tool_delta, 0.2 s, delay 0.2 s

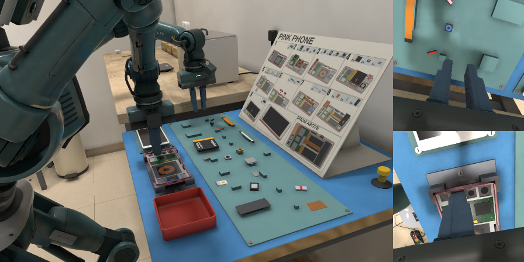R -133 346 690, 1 100 0, 95 0 32, 0. L -18 317 915, 2 100 0, -94 2 -33, 18. Base. Camera 376, -3 40 92, 100 9 0

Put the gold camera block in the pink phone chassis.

R496500500500500500501 B500500500
